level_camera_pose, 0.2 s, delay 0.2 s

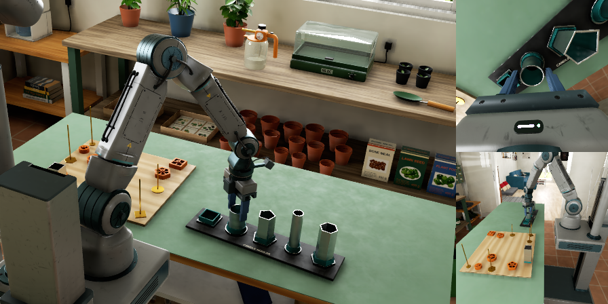R 87 967 1374, -1 100 0, 49 0 -87, 57. Base. Camera 1047, 3 49 87, 100 -6 0
R522742594499600500549500413057 B500500500

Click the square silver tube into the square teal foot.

R512724597499600500553500415057
